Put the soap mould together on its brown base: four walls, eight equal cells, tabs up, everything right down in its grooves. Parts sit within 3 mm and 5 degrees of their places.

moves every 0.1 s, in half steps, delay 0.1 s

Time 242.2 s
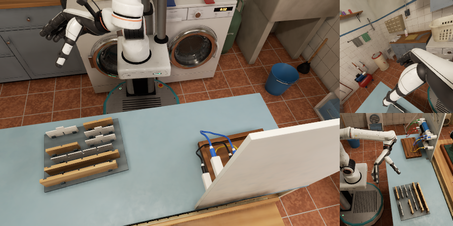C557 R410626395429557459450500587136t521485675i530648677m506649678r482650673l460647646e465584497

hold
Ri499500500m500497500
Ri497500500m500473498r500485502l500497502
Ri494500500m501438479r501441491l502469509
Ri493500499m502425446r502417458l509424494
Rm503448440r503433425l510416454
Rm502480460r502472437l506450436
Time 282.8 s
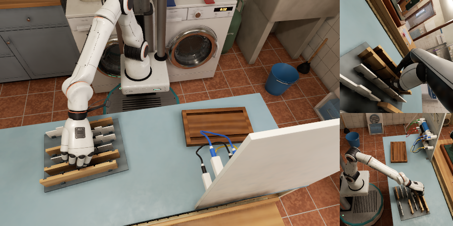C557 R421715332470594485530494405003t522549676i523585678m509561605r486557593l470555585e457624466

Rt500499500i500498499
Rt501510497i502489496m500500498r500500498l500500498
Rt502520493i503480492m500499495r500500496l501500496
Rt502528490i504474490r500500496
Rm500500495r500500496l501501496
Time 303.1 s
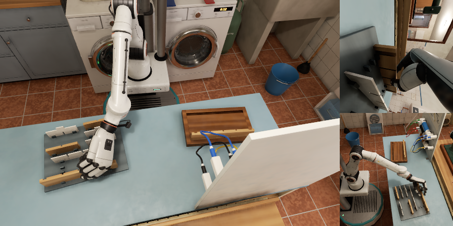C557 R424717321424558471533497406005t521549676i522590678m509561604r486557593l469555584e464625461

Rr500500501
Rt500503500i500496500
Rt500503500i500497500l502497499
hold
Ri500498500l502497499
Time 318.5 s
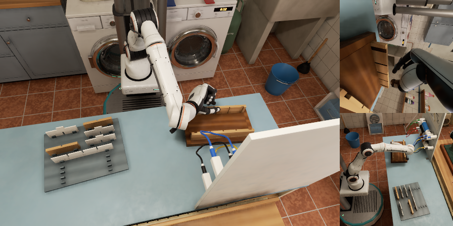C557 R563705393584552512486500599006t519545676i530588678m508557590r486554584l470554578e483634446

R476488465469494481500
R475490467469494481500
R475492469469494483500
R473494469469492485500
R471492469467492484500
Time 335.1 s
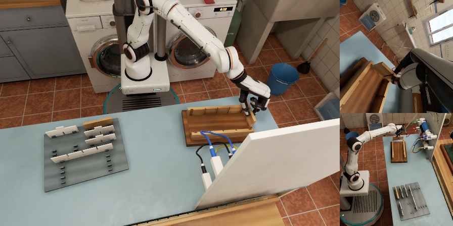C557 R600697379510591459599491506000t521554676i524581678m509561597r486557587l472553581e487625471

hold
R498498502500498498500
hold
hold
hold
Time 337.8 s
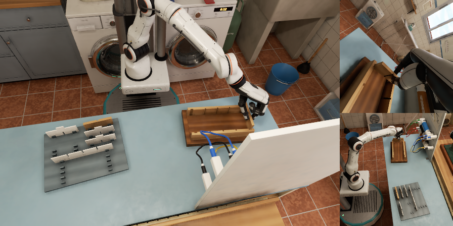C557 R601706379509591460600490500000t521554676i524581678m509561597r486557587l472553581e489625470

R498510502
R498510502
R498508500
R498508502
R498508502
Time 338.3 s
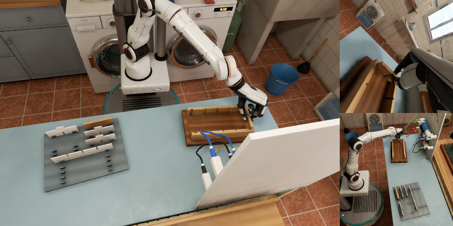C557 R601709379509591460600490500000t521554676i524581678m509561597r486557587l472553581e489626469

R498510502
R496510502
R496508502
R498506500
R498508500
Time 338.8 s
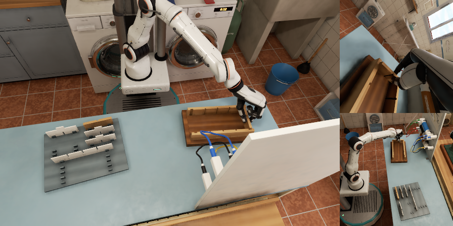C557 R601712379509591460600490500000t521554676i524581678m509561597r486557587l472553581e490626469

R498510502
R498508502
R498508502
R496506502
hold
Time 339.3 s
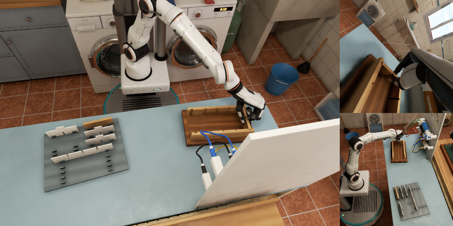C557 R601714379509591460600490500000t521554676i524581678m509561597r486557587l472553581e490626468

hold
Rt498491499i499505500m499497497r500497498l499500497
Rt499493499
Rt499492499i498505500m499498497r500497497l499501497
R498498500t499494501i498505500m500498496
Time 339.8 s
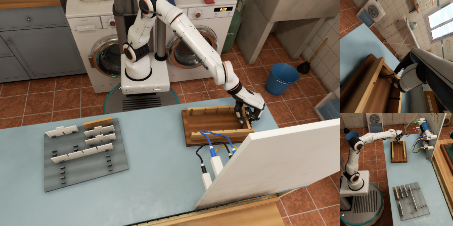C557 R601715379509591460600490500001t520550675i523584678m508559594r486555585l470553579e490626468

Rt499498501i502503500
Ri502501500l501500500
Rt500501501i503499500
Ri503499500
hold
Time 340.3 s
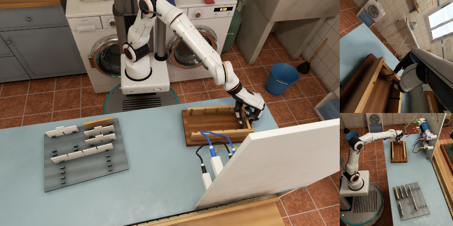C557 R601715379509591460600490500006t519545676i525588678m508557591r486554584l470554577e490626468

Ri503500500
hold
Ri502500500
R498496502
R498484502
R496470502
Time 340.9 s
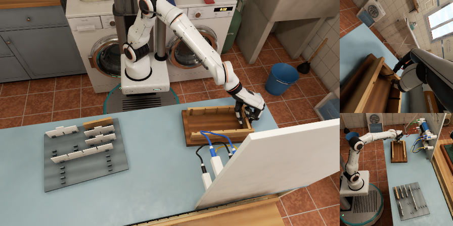C557 R601715379509591460600490500006t519545676i529588678m508557591r486554584l470554577e490626468

R486454499502502498500
R468446499502506500500
R440456495504510500500
R414472494508514500500
R398482491510518500500
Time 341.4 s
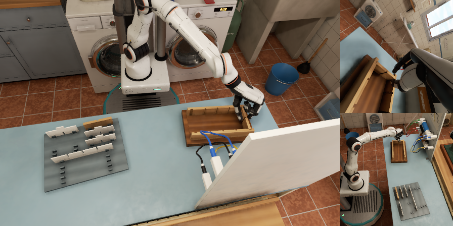C557 R594705378508592461599490496006t519546676i530588678m508557591r486554584l470554577e485624472

R392486491510520500500
R388490491510520500500
R388490493512520503500
R388492493512520503500
R388494495510520500500
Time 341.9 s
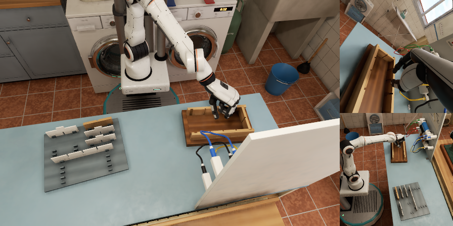C557 R565701377504595469597489478006t519545676i530588678m508557591r486554584l470554577e472620483

R386494495510520500500
R388494495510520500500
R388496495510522500500
R386496497512522501500
R386498497512522501500
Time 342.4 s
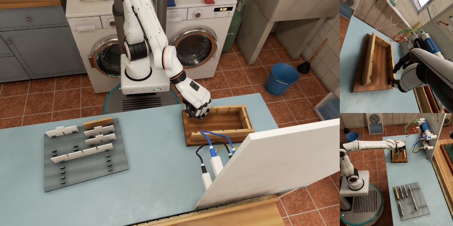C557 R535699376501597477590489459006t519545676i530588678m508557591r486554584l470554577e465619494

R388498497510522500500
R386500497510522498500
R388498497510522498500
R386502499510524498500
R386500499510524498500
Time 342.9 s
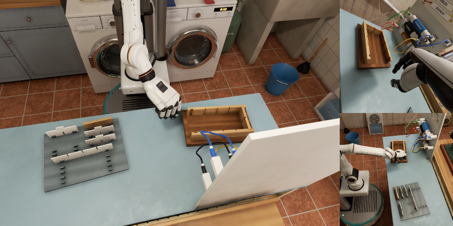C557 R504699376502599486580490440006t519545676i530588678m508557591r486554584l470554577e465620502

R388502499510522496500
R386502499510522496500
R386504501510524496500
R384504501508524496500
R386504501508524496500
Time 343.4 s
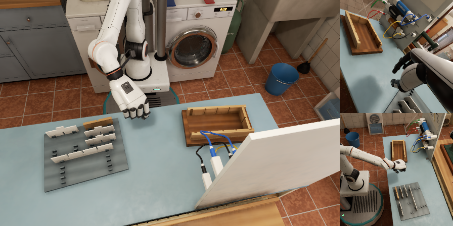C557 R474699376506600493564491424006t519545676i530588678m508557591r486554584l470554577e468620502

R388504501508524494500
R384508501508524494500
R386510501508524494500
R388512503506524494500
R392512503506522494500
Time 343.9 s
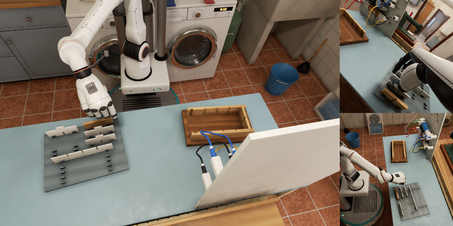C557 R443700377513599497544492411005t519545676i530588678m508557591r486554584l470554577e466619494

R406516504504520494500
R420520502504518496500
R444520501502512498500
R472516501502506500500
R490510502
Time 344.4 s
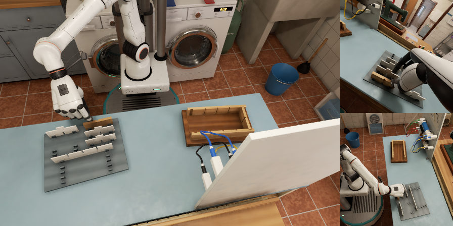C557 R420705378519598498528493404006t519545676i530588678m508557591r486554584l470554577e460620486

R498502500
hold
hold
hold
hold
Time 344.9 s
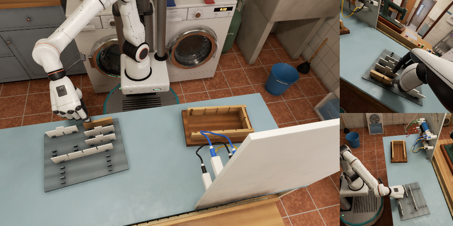C557 R419706378519598499527494404005t519545676i530588678m508557591r486554584l470554577e459620485

hold
R502500500
R504500500
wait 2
R500500502
R500502502
R500508500
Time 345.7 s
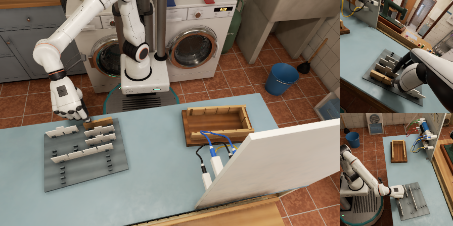C557 R419706378519598499527494404005t519545676i530588678m508557591r486554584l470554577e459620485

R502518500
R502528500
R502532498
R502530498500500498500
R502526500
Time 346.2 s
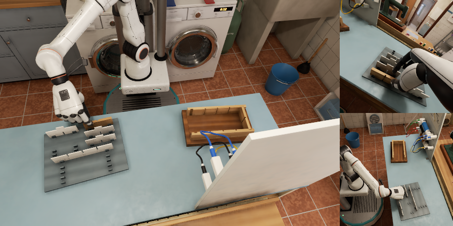C557 R419712378519598499527494404005t519545676i530588678m508557591r486554584l470554577e458620484

R500522502
R500518502
R500516502
R500512500
hold
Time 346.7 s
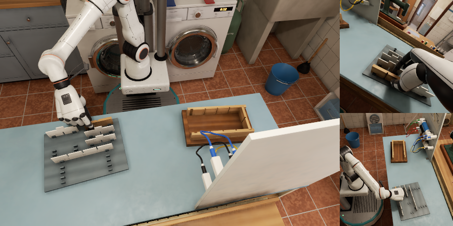C557 R420719378520598499527494404006t519545676i530588678m508557591r486554584l470554577e456620482

hold
hold
R502500502t502505500i492502500m501505515r500503510l500502508
hold
Rt502504500i494500500m500504511
R500498500t501504500i499497500
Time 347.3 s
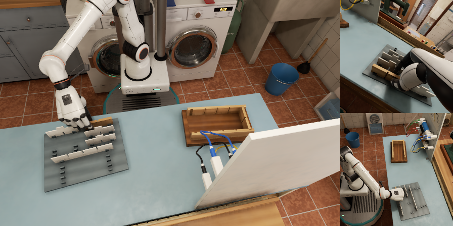C557 R420719378519598499527494404004t520549676i523589678m509561603r486556592l469555584e456620482

Ri500496500
Rt500503500i500496500
Rt500504500i500496500
Ri500496500
Rt500500499i500499500
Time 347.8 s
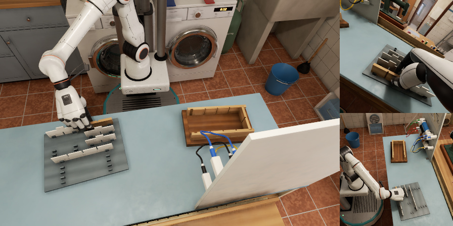C557 R420719378519598499527494404000t521553676i522585678m509562606r486557593l469556585e456620482

Rt501508497i501491497m500500498r500501498l501500498
Rt502518493i503482493m500499495r500500496l501501496
Rt503524491i504478491r500500496
Rm500500495r500500496l501501496
Rm500500495r499500496l501501497
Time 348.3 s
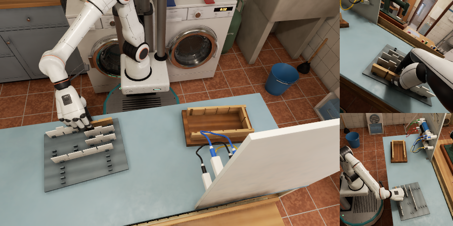C557 R420719378519598499527494404000t521555676i523582677m509562602r486557590l470556582e456620482

Rr499500496l501501497
Rm500500496r500501496l500501497
Rm500500496r500501496l500500497
Rm500500496r500501496l500501497
Rm500500496l500501497
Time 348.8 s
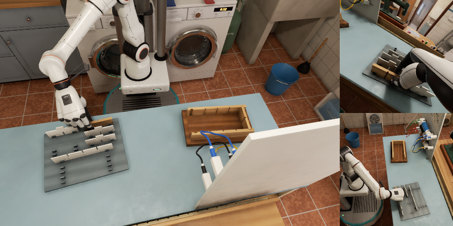C557 R420719378519598499527494404000t522555676i523582677m509562595r486558584l470558576e456620482

Rm500501496r499502498l500501497
hold
Rm500501498r500502499l501499504
Rl501499504
hold
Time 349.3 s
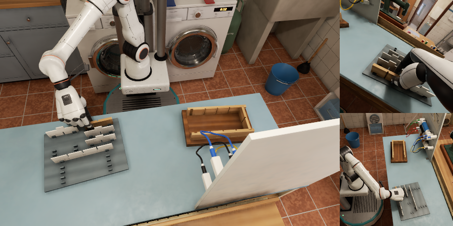C557 R420719378519598499527494404000t522555676i523582677m509563590r486560580l469559573e456620482

Rl502499502
hold
Rl502499502
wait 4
R500492500
R500484500
R500468502
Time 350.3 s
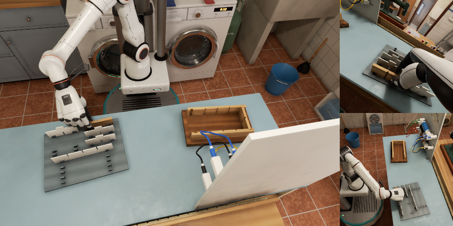C557 R420719378519598499527494404000t522555676i523582677m509563589r486560581l470557578e456620482

R502452502
R502430502
R504420500
R516428491502508500500
R531446481502518502500
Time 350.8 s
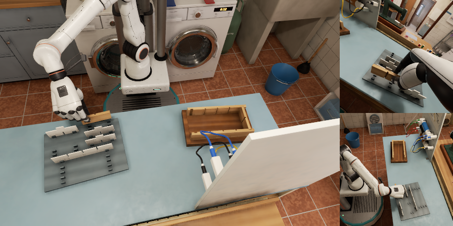C557 R420704378519598498527493404000t521555676i523582677m509563589r486560581l470557578e460620486

R543462478502522502500
R547476478502522502500
R545484478500522502500
R545486480500522502500
R543488484500522502500
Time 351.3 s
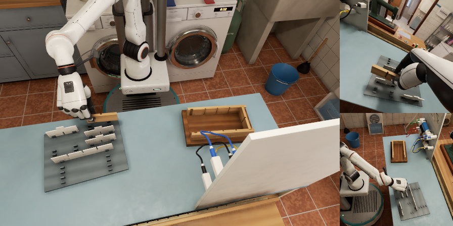C557 R430695372517599498508496400000t521555676i523582677m509563589r486560581l470557578e466619493

R543490486502522502500
R541492488500520502500
R541492488500518502500
R541492490500518502500
R538492492500518502500
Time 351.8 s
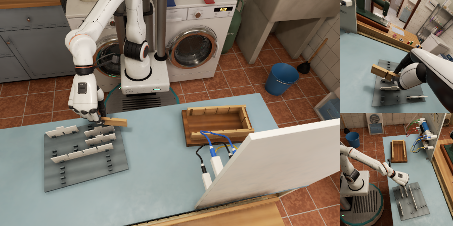C557 R441693368515599496490498401000t521555676i523582677m509563589r486560581l470557578e468620500

R538494494500516500500
R538494494500516500500
R538496494502516500500
R540496496502516500500
R540496498502518500500
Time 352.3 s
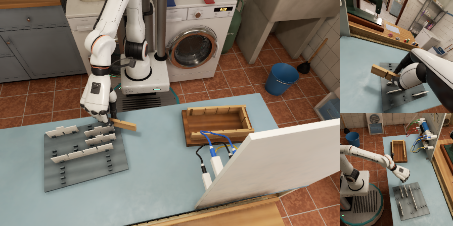C557 R452691365512599495472499404000t521555676i523582677m509563589r486560581l470557578e467620503

R542496500502518500500
R544496500500518500500
R548496500500518500500
R552498502502520498500
R556498505502522498500
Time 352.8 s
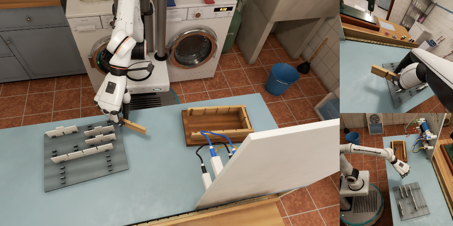C557 R463690364511599494457499410000t521555676i523582677m509563589r486560581l470557578e465620504

R560498507502524500500
R570498509502526500500
R577500516502530498500
R585502520500532498500
R591504526500534498500
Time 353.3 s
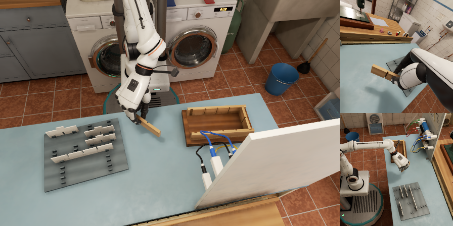C557 R480690366509599492437500422000t521555676i523582677m509563589r486560581l470557578e463620499

R595506528502536498500
R595508532502536498500
R596510536500536500500
R592510538500536500500
R590512538500534500500
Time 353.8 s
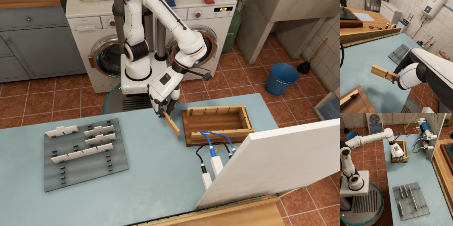C557 R508691374504599486412497452000t521555676i523582677m509563589r486560581l470557578e470620486

R590516538500534500500
R586520538500534500500
R578524536500534500500
R569526531500530502500
R545524520500520500500
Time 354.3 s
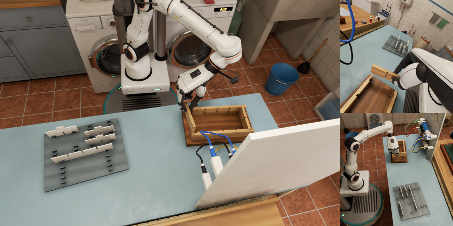C557 R530694383498598482402494481000t521555676i523582677m509563589r486560581l470557578e487624473

R522520511502510498500
R504512504
hold
hold
hold
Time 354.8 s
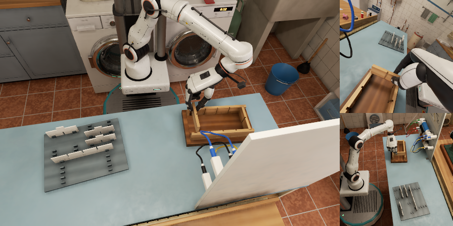C557 R538700386494598482400493494000t521555676i523582677m509563589r486560581l470557578e494627470

hold
hold
hold
R496498502
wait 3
R498500502498502502500
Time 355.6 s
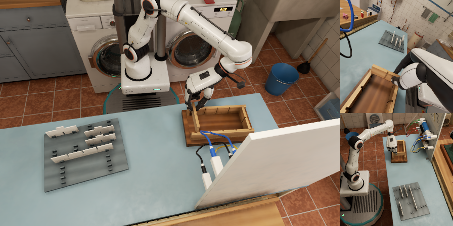C557 R538700386495598482400493493000t521555676i523582677m509563589r486560581l470557578e494627470

R500504504498504502500
R502506506498504504500
R502508506496504504500
R500508504
R498506502500502500500
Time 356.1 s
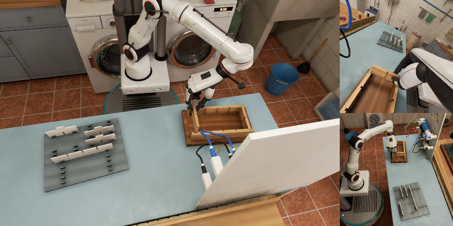C557 R539701387491598480401491497000t521555676i523582677m509563589r486560581l470557578e495628469

R498506502
R498508500
R498508500
R498508502
R498508502
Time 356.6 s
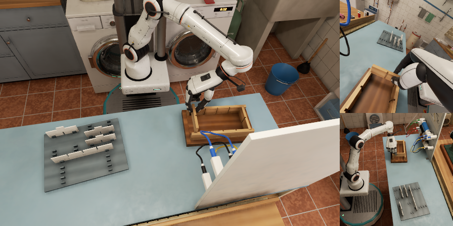C557 R538704387491598480400491497000t521555676i523582677m509563589r486560581l470557578e496628469

R498508502
R498508502
R498508502
R498508502
R498508500
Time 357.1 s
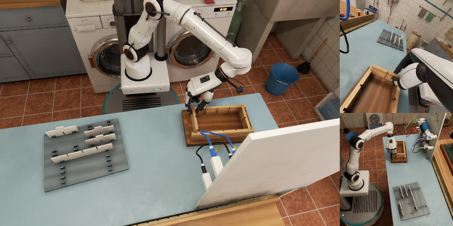C557 R538707387491598480400491497000t521555676i523582677m509563589r486560581l470557578e496628469

R498508500
R498510502
R498510502
R498508502
R498508502
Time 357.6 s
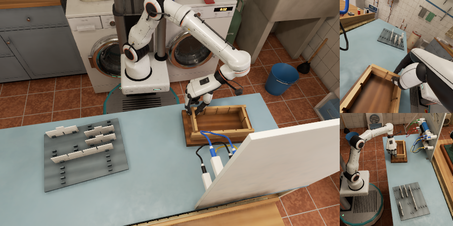C557 R538710387491598480400491497000t521555676i523582677m509563589r486560581l470557578e497629468

R498508502
R498508500
R498508500
R498510500
R498508502
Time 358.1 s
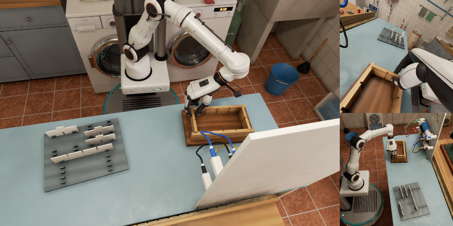C557 R538713387491598480400491497000t521555676i523582677m509563589r486560581l470557578e497629468

R498508502
R498508502
R498506502
R498502502
hold
hold
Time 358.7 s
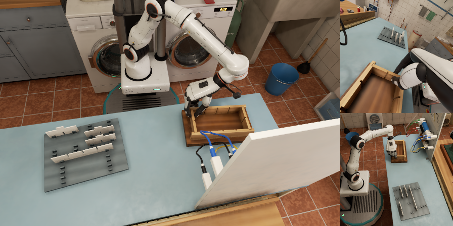C557 R538715387491598480400491497000t521555676i523582677m509563589r486560581l470557578e498629468

Rt498491500i499505500m498496500r499497500l500497499
Rt499492499
Rt499492499i499505500r499497501
Rt499496500i500503500m500497501r500498501
R498498500t499499501i502500500r500498502l501500500
Rr500498502
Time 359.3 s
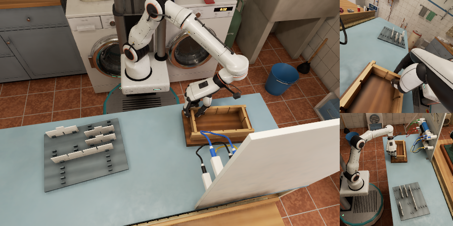C557 R538715387491598480400491497005t520547675i522587677m508559589r486556581l469554577e498629467

Rt500501501i503499501r500498501
hold
Ri502499501r500499500
Ri502499500
Ri502500500
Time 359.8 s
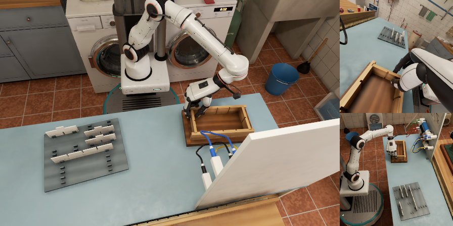C557 R538715387491598480400491497003t519547676i526586678m508557590r486554583l470554577e498629467

Ri502500500
R498496502i502500500
R498486502
R498472500
R490452498502496500500
R478442495504492502500
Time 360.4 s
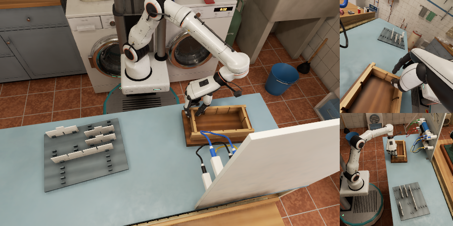C557 R538712387492598480400491497003t519547676i530586678m508557590r486553583l470554577e497629468

R455450486510482502500
R433468479516474505500
R421480474520470507500
R421484474520468509500
R421488474518470511500
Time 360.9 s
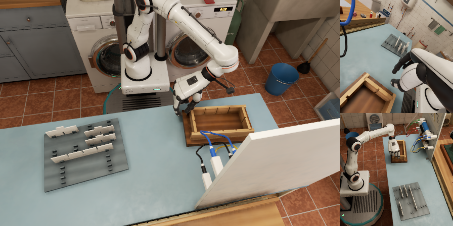C557 R523701382491599492404490474003t519547676i530586678m508557590r486553583l470554577e487624472

R419490472516470511500
R417492472517470513500
R419494474517470513500
R417496472515470515500
R417496470513470515500
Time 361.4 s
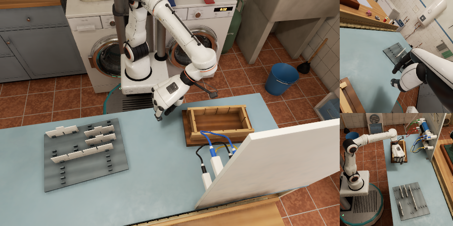C557 R501699376482598507417488445003t519547676i530586678m508557590r486553583l470554577e478622476

R417496470513470515500
R417498472513470517500
R419500472513470519500
R421500472511470519500
R419500470511468519500
